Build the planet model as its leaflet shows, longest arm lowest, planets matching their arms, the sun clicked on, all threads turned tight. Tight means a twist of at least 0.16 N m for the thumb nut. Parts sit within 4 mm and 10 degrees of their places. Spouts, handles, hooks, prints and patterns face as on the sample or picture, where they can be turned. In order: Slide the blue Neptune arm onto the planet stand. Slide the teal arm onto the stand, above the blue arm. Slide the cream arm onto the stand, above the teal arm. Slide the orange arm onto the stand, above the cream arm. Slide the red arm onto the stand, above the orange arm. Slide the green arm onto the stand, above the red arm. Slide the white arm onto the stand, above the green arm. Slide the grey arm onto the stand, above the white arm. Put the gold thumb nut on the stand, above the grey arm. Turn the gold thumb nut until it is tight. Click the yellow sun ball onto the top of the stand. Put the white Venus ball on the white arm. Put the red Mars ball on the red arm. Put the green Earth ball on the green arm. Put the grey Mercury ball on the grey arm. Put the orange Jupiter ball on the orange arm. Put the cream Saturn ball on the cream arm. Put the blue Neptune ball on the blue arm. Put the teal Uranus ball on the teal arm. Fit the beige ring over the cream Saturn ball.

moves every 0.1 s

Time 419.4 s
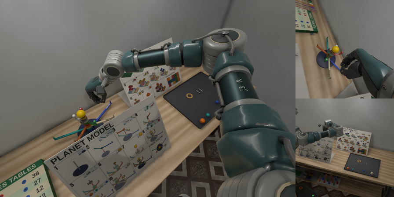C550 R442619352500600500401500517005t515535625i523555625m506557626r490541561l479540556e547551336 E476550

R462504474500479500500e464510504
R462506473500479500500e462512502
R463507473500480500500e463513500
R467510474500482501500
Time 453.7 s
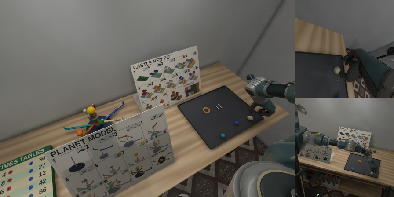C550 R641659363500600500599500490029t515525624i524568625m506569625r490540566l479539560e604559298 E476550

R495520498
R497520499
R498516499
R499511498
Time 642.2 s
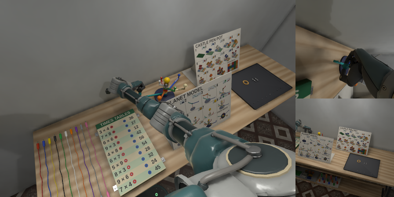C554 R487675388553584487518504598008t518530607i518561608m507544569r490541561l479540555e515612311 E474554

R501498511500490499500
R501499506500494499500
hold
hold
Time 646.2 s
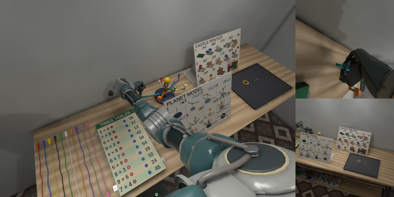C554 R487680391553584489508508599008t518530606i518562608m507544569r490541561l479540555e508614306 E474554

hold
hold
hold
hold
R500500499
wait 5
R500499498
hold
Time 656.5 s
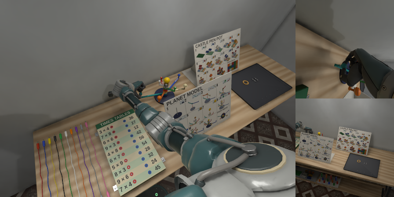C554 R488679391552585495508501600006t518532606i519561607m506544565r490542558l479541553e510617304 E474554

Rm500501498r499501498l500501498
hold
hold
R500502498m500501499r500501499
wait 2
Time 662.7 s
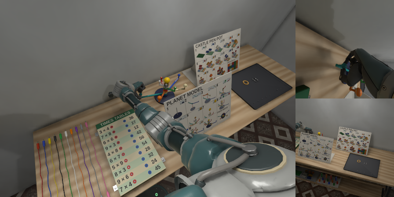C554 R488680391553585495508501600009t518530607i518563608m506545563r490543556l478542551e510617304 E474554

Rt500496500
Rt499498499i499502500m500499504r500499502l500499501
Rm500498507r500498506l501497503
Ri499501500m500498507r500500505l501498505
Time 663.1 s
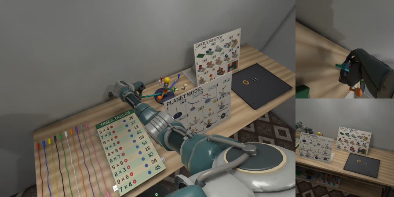C554 R488680391553585495508501600013t517527606i518566608m506544567r490541558l478540553e510617304 E474554

Rm500500506r500499503l500499503
R500498498m500500504r500500502l500500502
R500495498m500500503r500500502l500500502
R499493498r500500502
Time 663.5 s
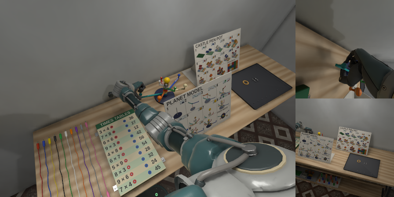C554 R488680391553585495508501600013t517527606i517567608m506543573r490541563l479539556e510617304 E474554

R498491498r500500502l500500502
R497490497r500500502l500500502
R497491497r500500502
Rr500499501
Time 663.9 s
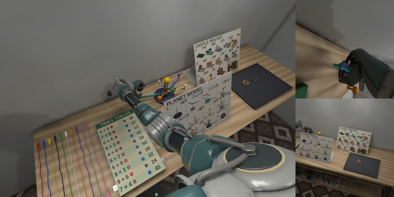C554 R487676391552585495508501600013t517527606i517567608m506543574r490541565l478539559e511617304 E474554

Rr500499501
hold
R500499499
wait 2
R492488493498505505500t499495500i499506500
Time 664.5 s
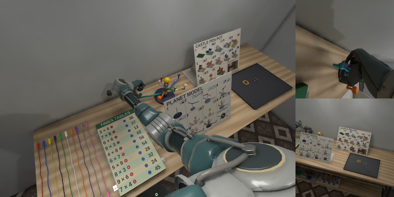C554 R487676391552585494508501600014t517526606i517567608m506543574r490540566l478539559e510617304 E474554

R484476488496510509500t498489502i499511500
R478469485496513512500t498490501i499510500
R480470485496514512500t499494500
R480472485496514513500e493495503
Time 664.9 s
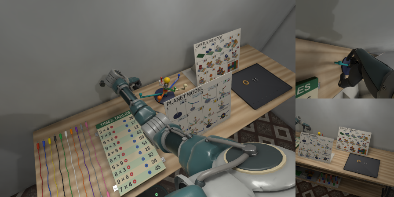C554 R478665385535592481525510596030t515516607i516578608m506543574r490540566l478539559e507617303 E474554

R480472485496513513500t501500500e496494505
R480475484497513512500e499494506
R480476484498513512500e497495504
R481478483498513512500e499496504
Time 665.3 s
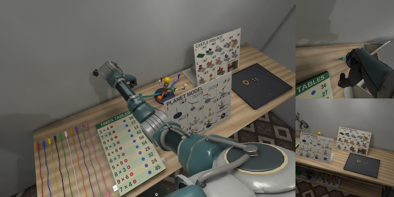C554 R469655379515595474539519590030t516516607i516578608m506543574r490540566l478539559e506615304 E474554

R480478483498513513500e498497502
R480480484499513513500e499498502
R480482484499513513500e498500500
R481483483499513513500e498501498
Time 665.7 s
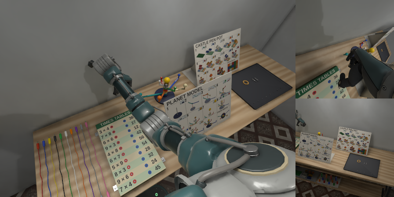C554 R461648373493596472551528582030t516516607i516578608m506543574r490540566l478539559e506615304 E474554

R480484482500513513500e498502496
R480485482501513513500e500503496
R481487483501512512500e500503496
R488491489501508508500e500502497
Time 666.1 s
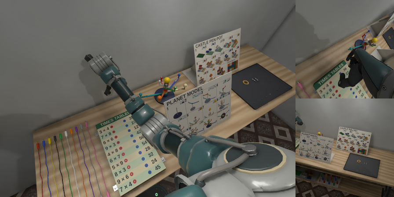C554 R453642367472593476559536572030t516516607i516578608m506543574r490540566l478539559e506617302 E474554

hold
hold
R499500499
hold
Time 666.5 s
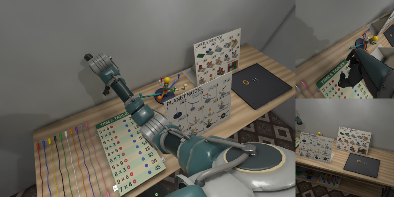C554 R452642366470593476559537572030t516516607i516578608m506543574r490540566l478539559e505617302 E474554

Re506497507
Re517494516
Re525490524
Re527487526
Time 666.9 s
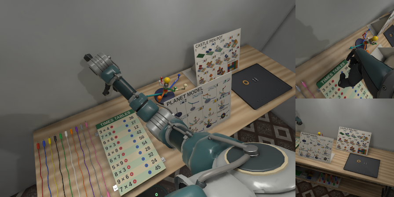C554 R452642366471593477559537572030t516516607i516578608m506543574r490540566l478539559e511615307 E474554

R500500498e526484527
Re524481526
R500500498e522479526
Re520476525
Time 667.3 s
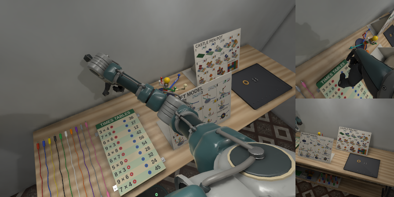C554 R452642366471593477559536572030t516516607i516578608m506543574r490540566l478539559e521608317 E474554

Re518474524
R500499499e516471523
R500500498499500500500e514470522
Re512467521
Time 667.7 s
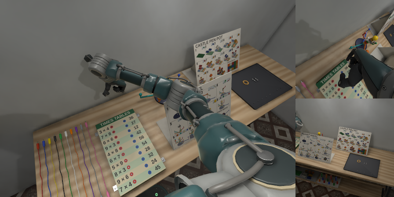C554 R452642366471593477559537572030t516516607i516578608m506543574r490540566l478539559e528597326 E474554

Re509467519
R500499499e507466517
Re504464516
R501499499e502464514
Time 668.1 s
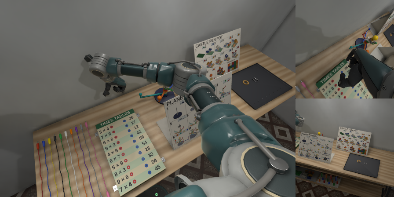C554 R451642366470593477559537572030t516516607i516578608m506543574r490540566l478539559e531584333 E474554

Re500464512
Re498464510
R500499499e494463509
Re491463507
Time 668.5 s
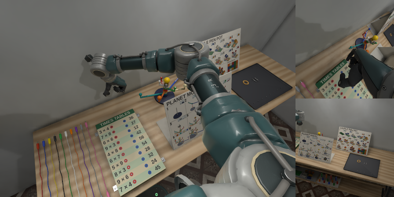C554 R452642366470593477559537572030t516516607i516578608m506543574r490540566l478539559e530569337 E474554

Re488463505
R500499499e486465503
Re490476501
hold
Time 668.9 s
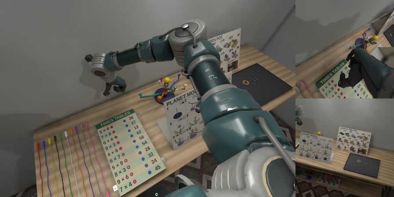C554 R452642366470593477559537572030t516516607i516578608m506543574r490540566l478539559e526556339 E474554

R501500498499500500500
hold
hold
hold
B500498500
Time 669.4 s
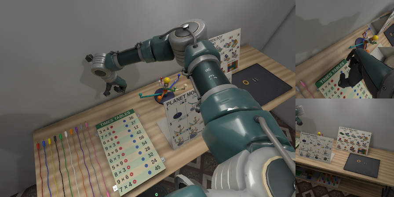C554 R452642366470592476559538572030t516516607i516578608m506543574r490540566l478539559e526556339 E474554

B500493500
B501487500
B501481500
B501475500
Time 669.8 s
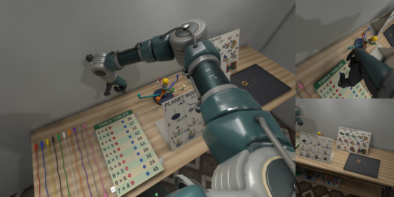C554 R452642366470592476559538572030t516516607i516578608m506543574r490540566l478539559e527556339 E474554

B501469500
B502463500
R500499499 B502458500
B502454500
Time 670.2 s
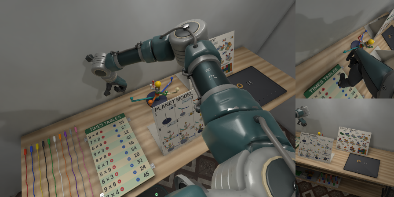C554 R452642366470592476559538572030t516516607i516578608m506543574r490540566l478539559e527556339 E474554

B502451500
B502447500
B502444501
B502442501
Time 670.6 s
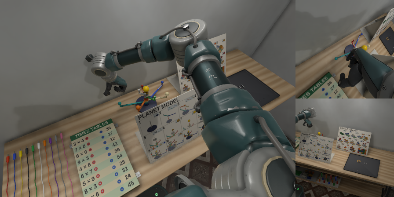C554 R452642366470592476559538572030t516516607i516578608m506543574r490540566l478539559e526556339 E474554

B502441500
B502440499
B503440500
B503441500
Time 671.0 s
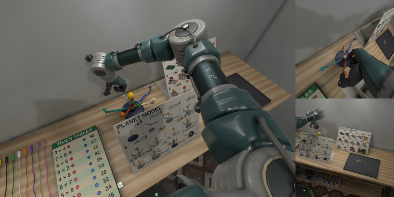C554 R452642366470592476559538572030t516516607i516578608m506543574r490540566l478539559e526556339 E474554

B503442500
B502444500
B502446501
B502450500
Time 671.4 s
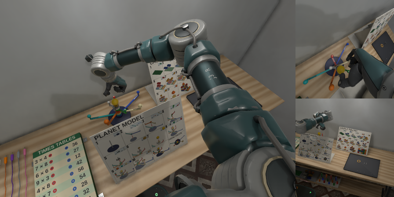C554 R452642366470592476559538572030t516516607i516578608m506543574r490540566l478539559e526556338 E474554

B502454500
B502458500
B502462501
B501467500
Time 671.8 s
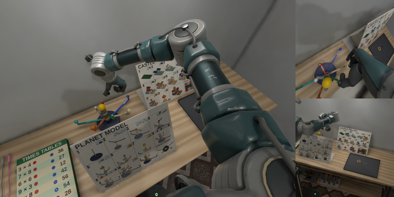C554 R451642366470592476559538572030t516516607i516578608m506543574r490540566l478539559e525556339 E474554

B501474500
B501480500
B501486500
B500491500
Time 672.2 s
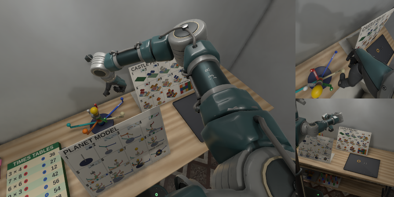C554 R451642366470592476559538572030t516516607i516578608m506543574r490540566l478539559e525556338 E474554

hold
hold
hold
hold
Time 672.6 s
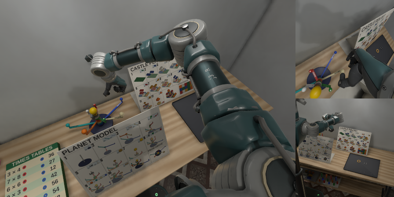C554 R452642366470592476559538572030t516516607i516578608m506543574r490540566l478539559e526556339 E474554

hold
hold
hold
hold
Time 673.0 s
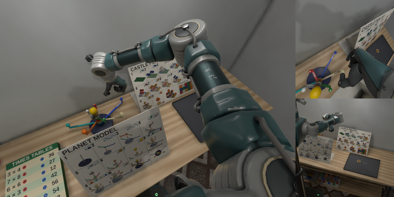C554 R452642366470592476559538572030t516516607i516578608m506543574r490540566l478539559e526556339 E474554

R501502492498501500500
R505505486495501501500
R512510480491502503500
R520513478488502505500
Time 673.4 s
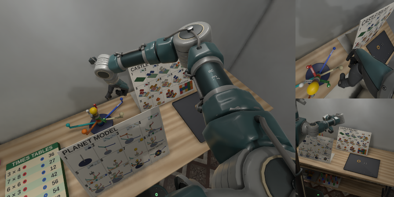C554 R455645361467589469559545567030t516516607i516578608m506543574r490540566l478539559e529557339 E474554

R532514481487501510500
R542514488489500514500
R550513496490500516500e567510489
R553512499489500517500e562510485
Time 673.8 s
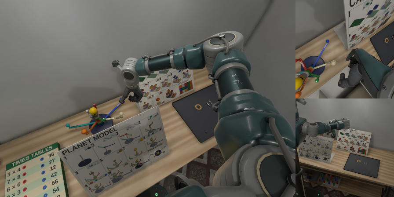C554 R471650357452576456549565558030t516516607i516578608m506543574r490540566l478539559e550562337 E474554

R554512502488499517500
R554512503488499516500
R554512505489500514500
R553510506492500512500
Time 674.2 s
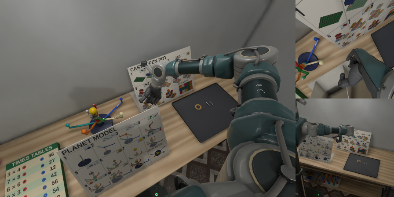C554 R492654359438556445533582547030t516516607i516578608m506543574r490540566l478539559e571567328 E474554

R552507506500502503500
R551505506508505493500
R549503507512507487500e523486487
R548503509512507486500e520484488
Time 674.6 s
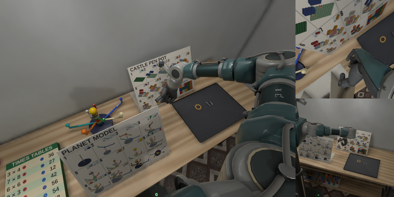C554 R512657362440566455543574552030t516516607i516578608m506543574r490540566l478539559e583565321 E474554

R548503510511507485500e517489488
R549503510511507485500e516491488
R549503510511507484500e515495487
R548503510510507484500e512495490
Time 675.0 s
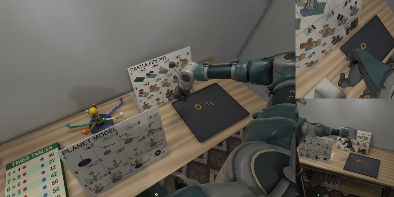C554 R533659368452583472562555557030t516516607i516578608m506543574r490540566l478539559e590561316 E474554

R548503510510507484500
R548503510509507484500
R548503510509507483500
R547504510508507483500
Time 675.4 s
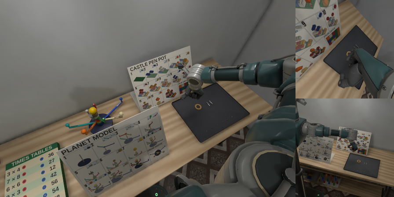C554 R553660373470594487577532555030t516516607i516578608m506543574r490540566l478539559e593559313 E474554

R547504511508506483500
R547504511507507483500
R543504510506506483500
R537503509505506485500e494502505
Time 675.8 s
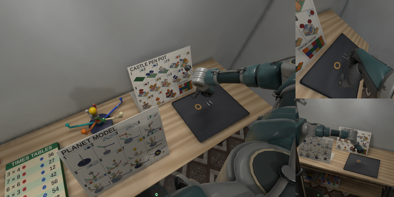C554 R572663378491600497586509550030t516516607i516578608m506543574r490540566l478539559e593561313 E474554

R528502506503504489500e493501507
R518501503502503493500e495501505
R508500501502501496500
R503499499
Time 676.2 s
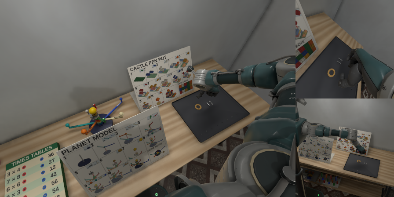C554 R579663380500600500588500547030t516516607i516578608m506543574r490540566l478539559e592561314 E474554

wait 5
R499499498
hold
hold
hold
R499501499
R499507499e499509501
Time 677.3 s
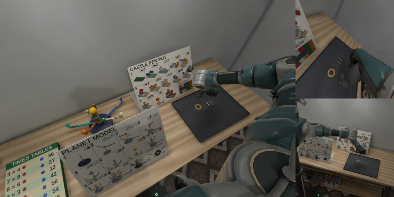C554 R579664380500600500588500547030t516516607i516578608m506543574r490540566l478539559e592561314 E474554

R499516499e499518501
R500524498e499526501
R500528498e498527502
R499529498e497528502
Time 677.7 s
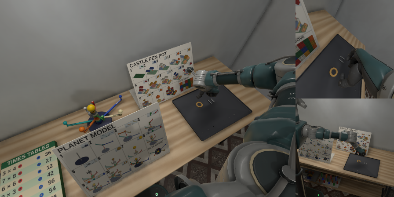C554 R579665380500600500589500547030t516516607i516578608m506543574r490540566l478539559e591562314 E474554

R499524499e498525502
R499521499e499524501
R499520499e500523500
R499516498e502522499
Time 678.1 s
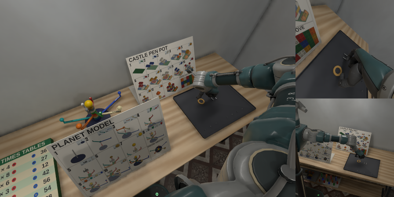C554 R579665380500600500588500547030t516516607i516578608m506543574r490540566l478539559e591562315 E474554

R500508499e503514497
Re502506498
hold
hold
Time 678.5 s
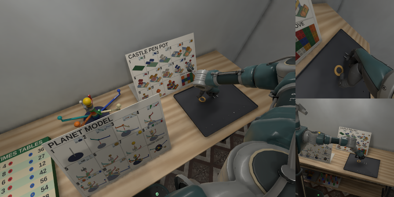C554 R579663380500600500588500547030t516516607i516578608m506543574r490540566l478539559e592562314 E474554

R497507496
R496515494
R496521494
R498521496
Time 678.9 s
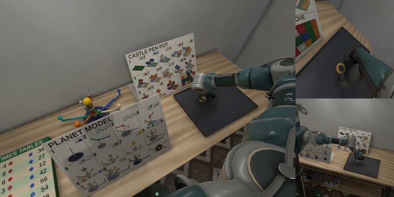C554 R578669379500600500588500547030t516516607i516578608m506543574r490540566l478539559e590564315 E474554

R499518498
R499513498
R499507499
hold
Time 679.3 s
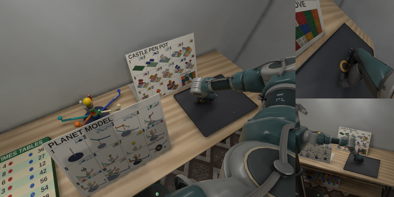C554 R577675378500600500588500547030t516516607i516578608m506543574r490540566l478539559e588567317 E474554

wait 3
R500501499
hold
R500502499
Rt500499500
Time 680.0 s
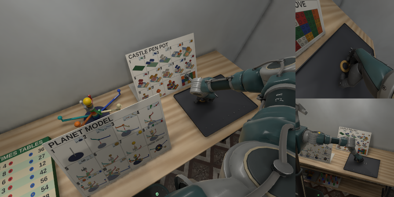C554 R577675379500600501588500547029t516516607i516578607m506543574r490540566l478539559e588567318 E474554

hold
hold
Rt501502499i500497500
Rt501505499i500495500
hold
